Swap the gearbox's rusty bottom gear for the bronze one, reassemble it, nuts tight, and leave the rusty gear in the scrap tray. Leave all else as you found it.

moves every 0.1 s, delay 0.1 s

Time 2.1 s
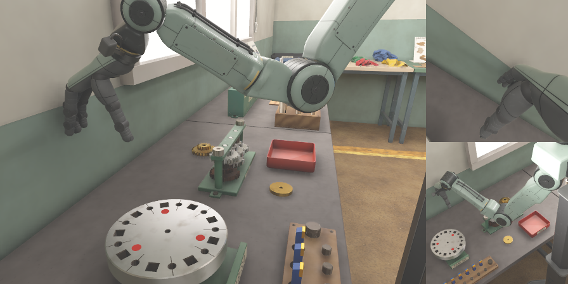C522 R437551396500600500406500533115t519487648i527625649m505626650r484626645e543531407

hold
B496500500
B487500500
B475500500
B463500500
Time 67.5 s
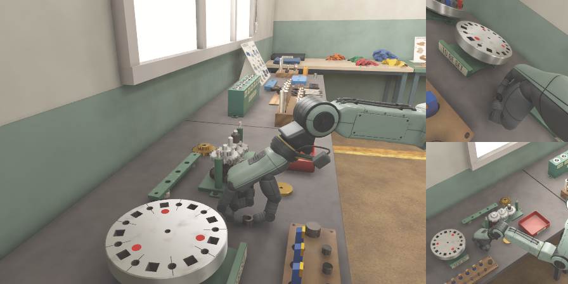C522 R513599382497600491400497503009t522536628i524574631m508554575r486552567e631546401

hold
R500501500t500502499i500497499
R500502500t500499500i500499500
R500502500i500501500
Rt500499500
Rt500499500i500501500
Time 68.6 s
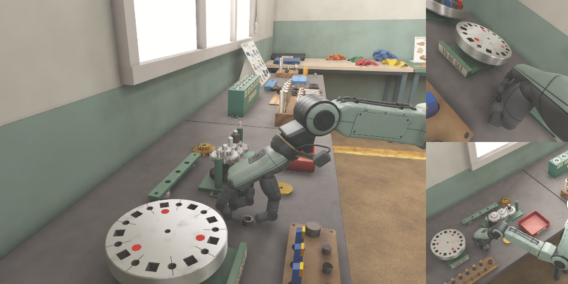C522 R513597382497600491400497503018t522530629i523580630m508553577r486551569e631546401

R500463508t500501500m500500507r500499506
R500463515t500501500m500501505r500498505
R499469526r500498504
R498476536i500499500
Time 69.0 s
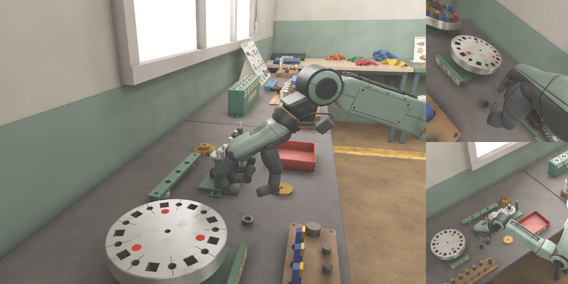C522 R514582386496600491400497503019t522530629i523583630m508552588r486549577e630546402

R498483543m500500501
R498487547r500500501
R498488549
R498488550
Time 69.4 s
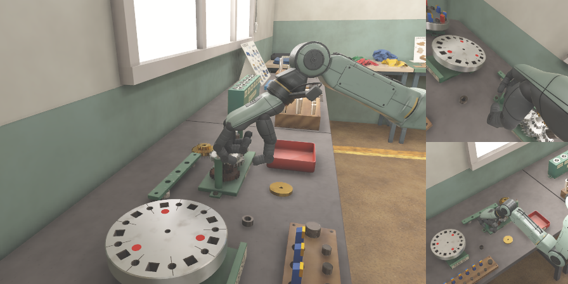C522 R513574404496600491400497503018t522530629i523582630m508552589r486548579e626545404

R498488550
R498488550
R498488550
R498488550
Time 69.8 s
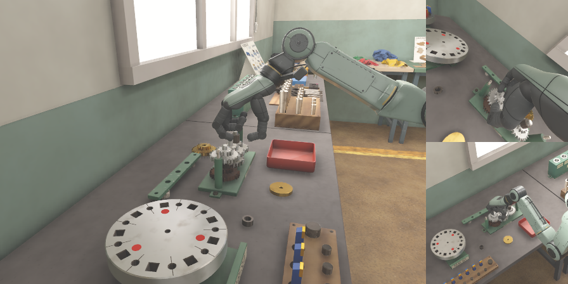C522 R512568426497599491400497502018t522530629i523582630m508552589r486548580e620544410

R498489548
R499492546
R499505540
R499519532
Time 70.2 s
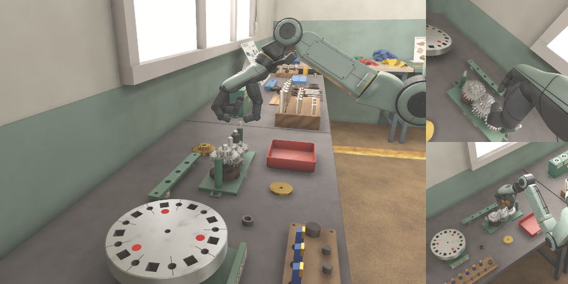C522 R512564448497599491400497503018t522530629i523582630m508552589r486548580e613541418

R499530519
R500534507
R501529501
R500520499
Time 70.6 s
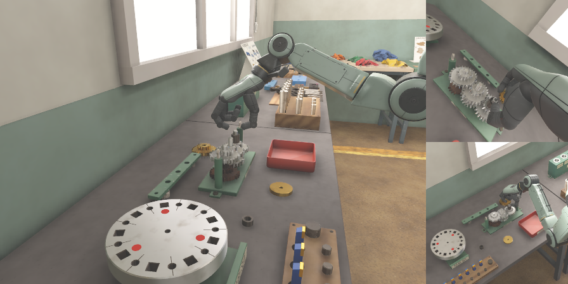C522 R512575458497599490400497502018t522530629i523582630m508552589r486548580e613541421

R500510499
hold
hold
hold
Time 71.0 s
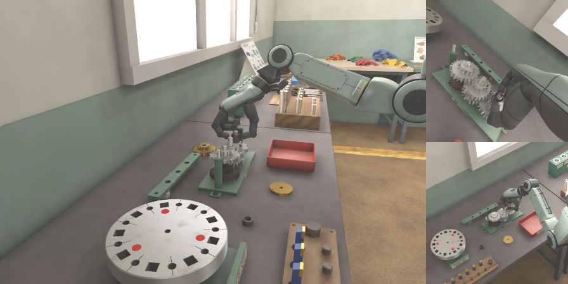C522 R512580457497600491400497503018t522530629i523582630m508552589r486548580e614541420

hold
R500501500t500503500i500497500
R501502500t500505500i500496500
R501502500i500496500
Rt500503500i500496500
Ri500496500
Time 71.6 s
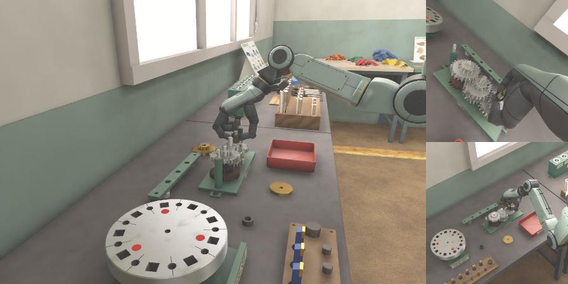C522 R512581457497600491400497503012t522534629i523579630m508552589r486548580e614542420

Rt500502500i501495500
Rt500501500i500501500
Rt500500499i500499499m500500499r500500499
Rt500502498i500497498m500500497r500500497
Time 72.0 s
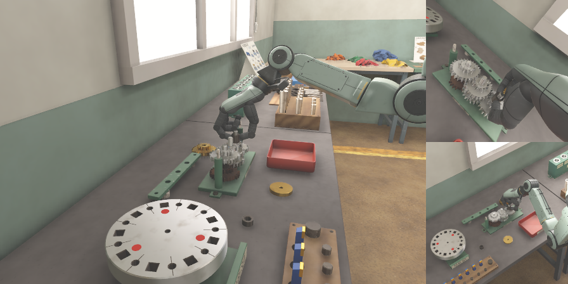C522 R512581457497600491400497503010t522536629i524576631m508552589r486548580e614542420

Rt501504498i501494498m500500496r500500496
Rm500500496
Rt501505499i501494499m500500496r500500497
Rm500500496r500500497
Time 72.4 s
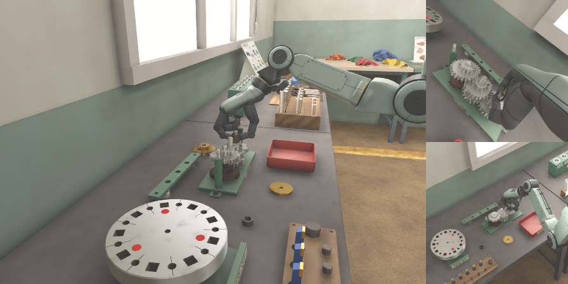C522 R512581457497600491400497503009t522536628i524575630m508553586r486548576e614542420

Rm500500496r500500497
R500497500m500500496r500501497
R500491500501500499500i501494497m500500496r500501497
R500484500
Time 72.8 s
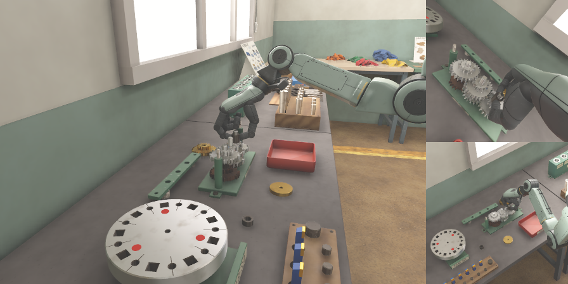C522 R512581457497600491400497503008t522536629i524574631m508553580r486549572e614542420

R500479500m500501497r500501497
R500475501500501500500
R499471502
R494475510500503500500i501495498r500502498
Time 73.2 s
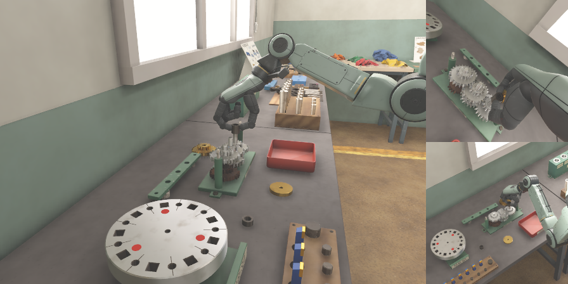C522 R512572458497600492400498503009t522536629i524574630m508554576r486550569e612541421

R485488523499505500500
R478503532499505500500
R475515537500506500500
R474521539501507500500
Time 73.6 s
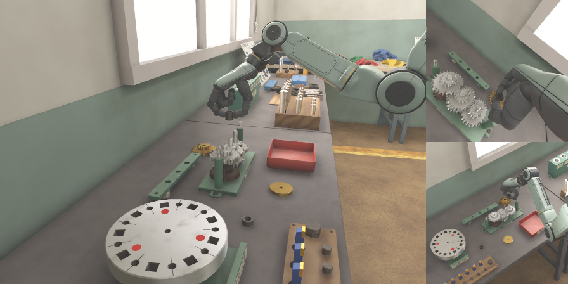C522 R506566466497600491400498509009t523536629i524574630m508554576r486552567e605537427

R475522538501507501500
R476521537501506501500
R477520536501506501500
R478520533501506501500
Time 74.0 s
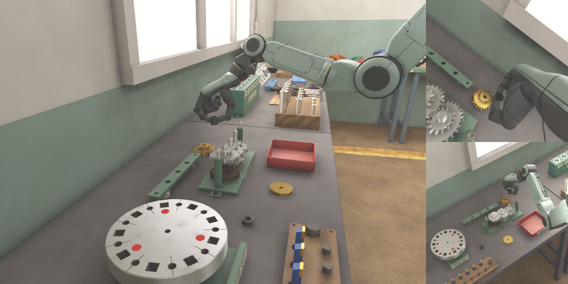C522 R495576483497600491402498519009t523536629i524574630m508554576r486552567e596530436

R481521528501505501500
R483521525501505501500
R488523519501505501500
R492526512501504501500
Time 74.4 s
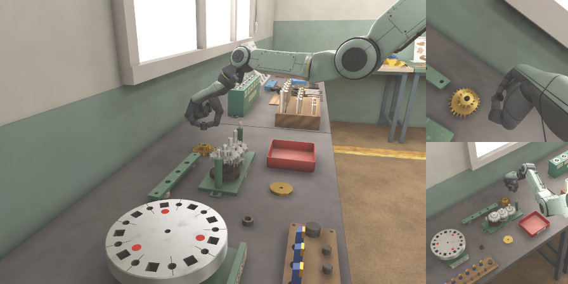C522 R486585496496600491404498526009t523536629i524574630m508554576r486552567e586520445

R495527507
R498521503501501500500
R500513500
R500506499
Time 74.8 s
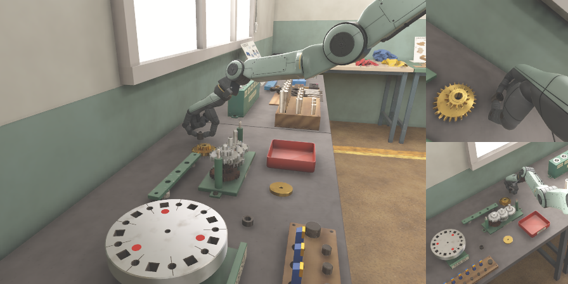C522 R484595500496600492405498530009t523536629i524574630m508554576r486552567e581513450

hold
hold
R501500500501500500500
hold
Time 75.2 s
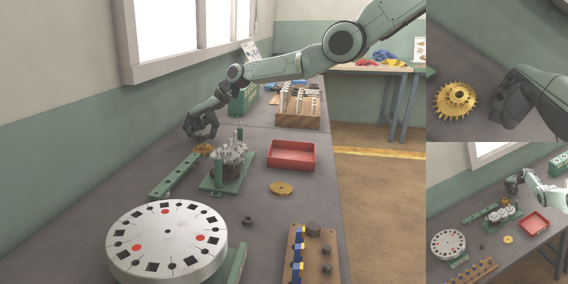C522 R484597500495600492405498530009t523536629i524574630m508554576r486552567e581512450

R500500500
hold
hold
R500501500t500503499i500497499
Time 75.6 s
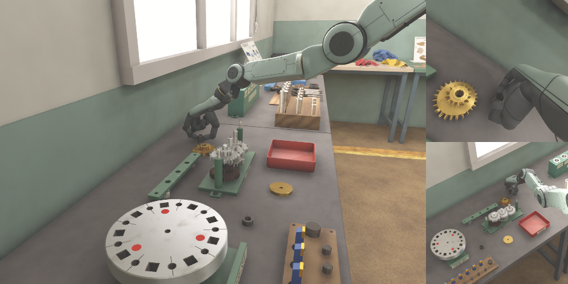C522 R484597500495600493405498530009t523536629i524574630m508554576r486552567e581513449

Rt500501500i500499500
R500501500t500499500i500501500
hold
R500500500t500499500i500501500
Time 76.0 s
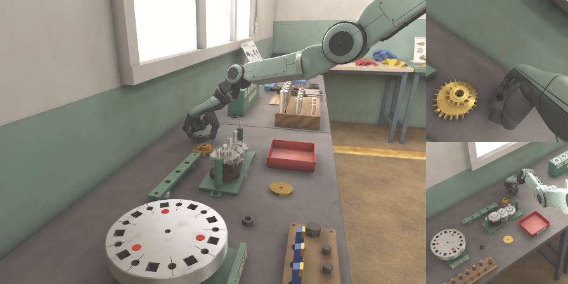C522 R484597500495600493405498530010t522535629i524575631m508554576r486552567e581512450

R500499500t500498500i500501500
R500495500t500495501i499504499
R500489499t500491501i499509499m500499505r500498505
R501478498t500490501i499511500m500500507r500498506
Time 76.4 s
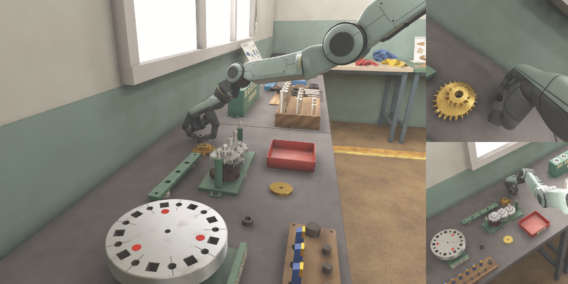C522 R484596500495600493405498530016t522531630i523578630m508554576r486552567e581513449

R501469496500499500500t499491502i499511501m500500507r500499506
R503467489499498500500t499496500i499506501m500500507r500499507
R505470481499497500500m500499506r500499506
R507475473500497500500m500499505r500499505
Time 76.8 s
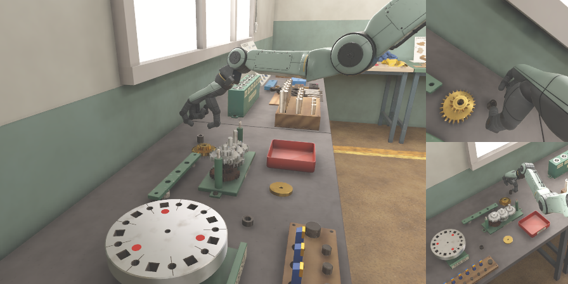C522 R485583497495600493404497528031t522522631i522590631m508553586r486549576e585519445

R510480463500496499500
R512485455499496499500m500500501
R513486451499496500500
R514487450499495500500
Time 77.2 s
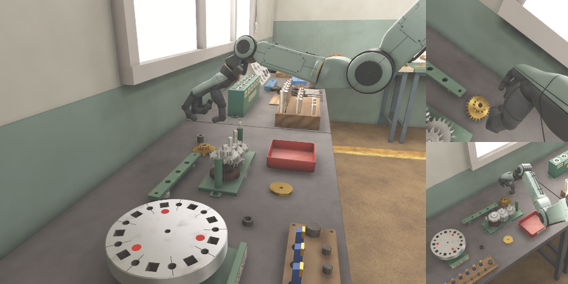C522 R489574480495600493403497523030t521522630i522590631m508552589r486549579e592528436

R514488449499495499500
R513488449499495499500
R513487449499495499500
R514487450499495499500
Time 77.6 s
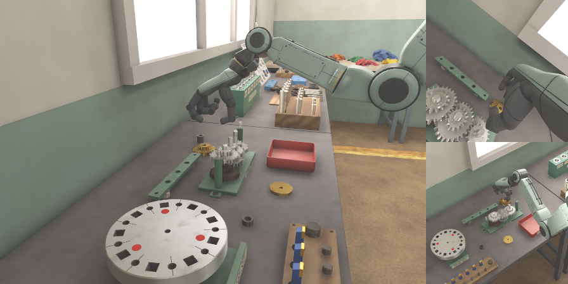C522 R495568458496600493401497517030t521522630i522590631m508552589r486549579e601536424

R514488451499495499500
R512494453499496500500
R511504457499496500500
R508518467499496499500
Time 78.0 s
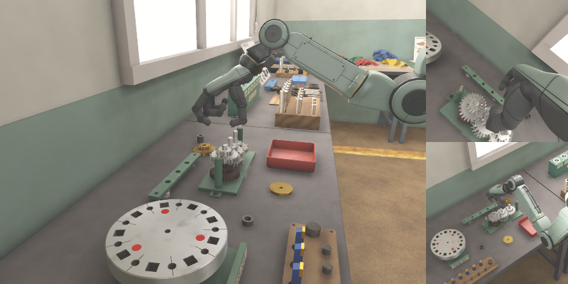C522 R501564437496600493401497511030t521522630i522590631m508552589r486549579e608540415

R504531481499497499500
R502534493
R501526498
R501515500
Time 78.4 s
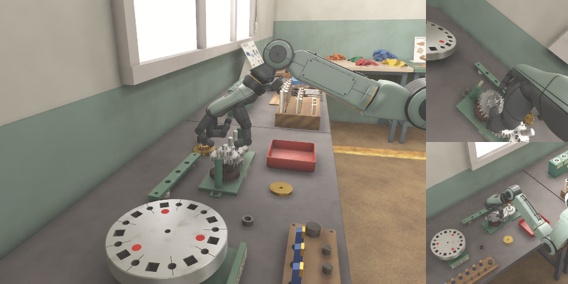C522 R503577430497600492400498507030t521522630i522590631m508552589r486549579e613542411

R500506500
hold
hold
hold
hold
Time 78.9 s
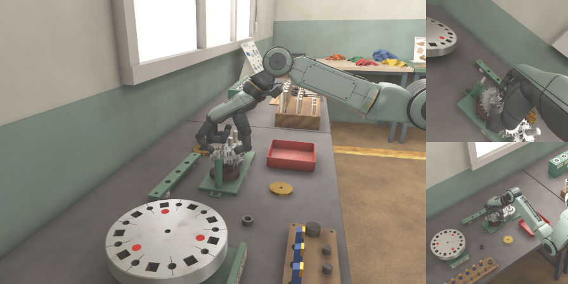C522 R503579430497600491400498507030t521522630i522590631m508552589r486549579e615543411

R500501500500501500500t501503498i501497499
R500503500500503501500t501505498i501495499
Rt501504499
Rt500498501i500495500
Ri500495500
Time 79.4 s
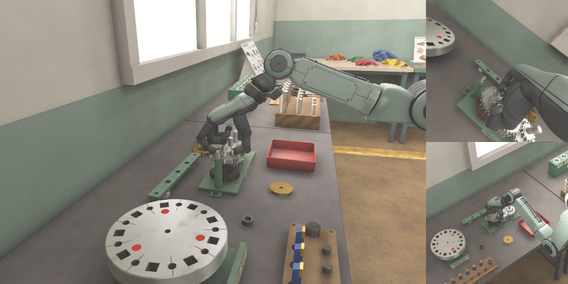C522 R503580430496600492401497510025t522525628i523586630m508552589r486549579e615543410

Rt500504499i500497499
Rt501514496i502491496m500500497r500500497
Rt502521494i503485493m500500496
Rt502521493i503482492r500500496
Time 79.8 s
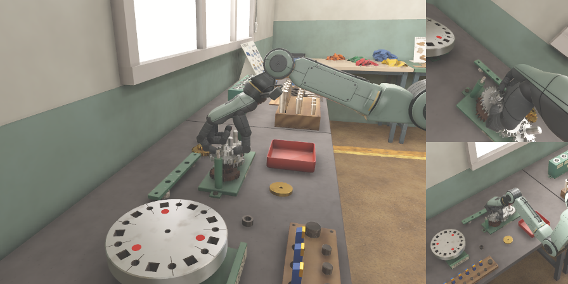C522 R503580430496600492401497510024t522526629i523583630m508552589r486549579e615543410

Rt502522493i503481492m500500496r500500497
Rm500500496r500500497
Rm500500496r500500497
R499499500m500500496r500501497
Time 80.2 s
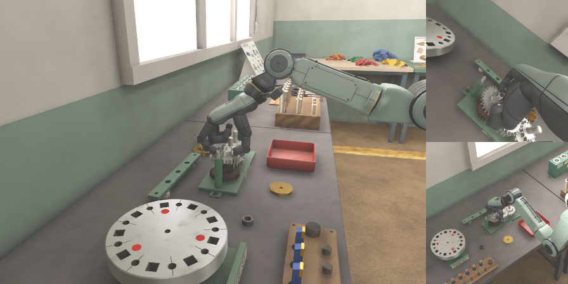C522 R503580430496600491401497510022t522527629i523584630m508552583r486549574e616543410

R500494500501500501500
R500487500501500502500i504480491m500500496r500501497
R500482500
R500477500m500501497r500501497
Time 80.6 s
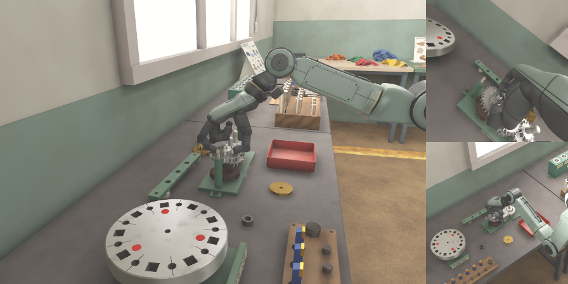C522 R503579430496600492401496510022t522527630i523584631m508552579r486550571e616543410

R500477500
R500479499
R502475496
R507472491
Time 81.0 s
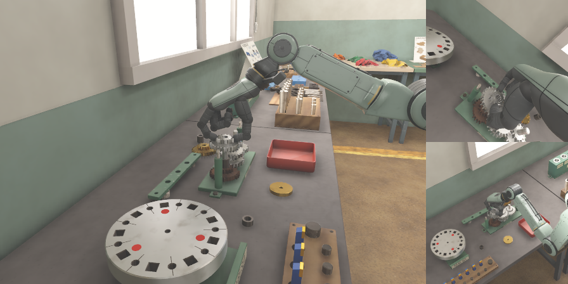C522 R503570429494600492401495510022t522527630i523584631m508553576r486551568e614543411

R516482478
R524495466
R528504459
R527511459
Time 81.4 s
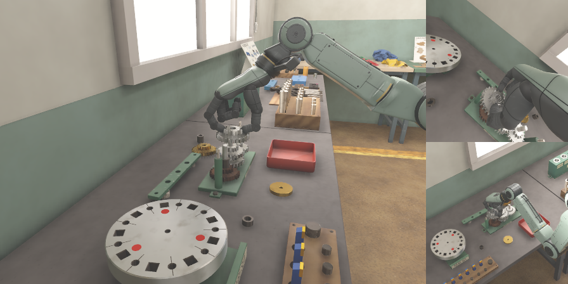C522 R509563420494600492401495510022t522527630i523584631m508553576r486551568e619544408

R524520464
R520527471
R513535482
R507542491
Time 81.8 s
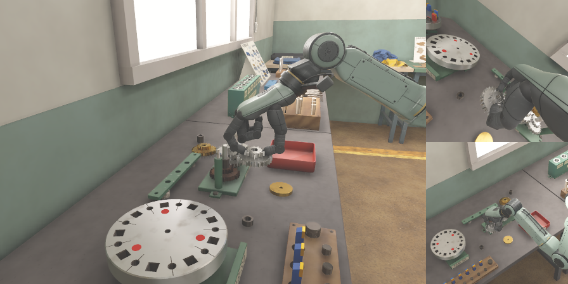C522 R520571404495600493401495510022t522527630i523584631m508553576r486551568e634546403

R503544497
R501541500
R500530501
R500518500
